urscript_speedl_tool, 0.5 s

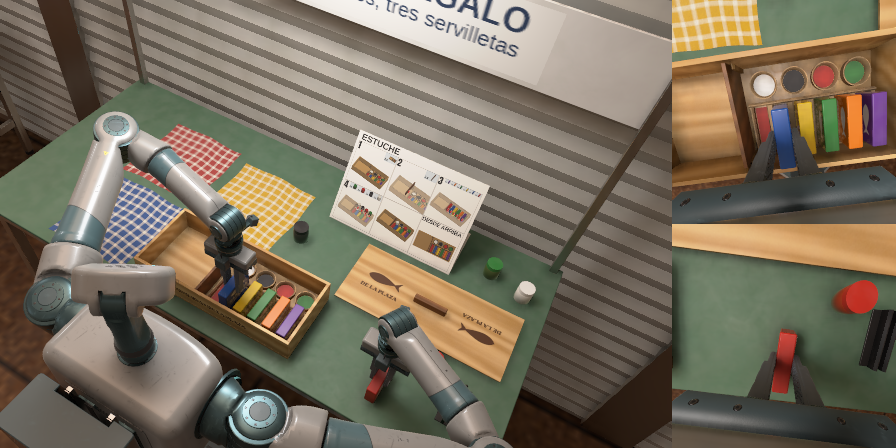R 224 1340 620, -1 100 0, 86 1 -51, 27. L -171 1299 853, 0 100 0, 87 0 -49, 27. Base. Camera 1390, 6 77 64, 100 -8 0

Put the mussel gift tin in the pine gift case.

speedl(in_tool([0.000, 0.000, 0.000, 0.00, 0.00, 0.00]), a=5) # right
rq_move(214) # right
speedl(in_tool([0.001, -0.002, 0.013, 0.00, 0.00, 0.00]), a=5) # left
rq_move(214) # left
set_base([0.000, 0.000, 0.000])
